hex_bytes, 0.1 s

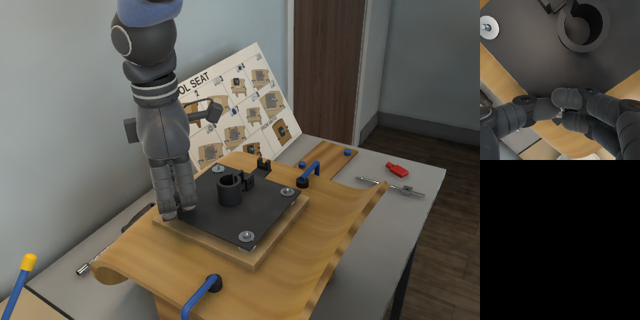R -122 396 502, 1 100 0, 24 0 -97, 0, tips 0 -12 159, 15 1 155, -15 13 161. Base. Camera 625, -4 54 84, 100 7 0

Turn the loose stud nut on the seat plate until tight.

7FE80C8047FA801970FFF8008107FA8007EB8058007EC7F6800800800
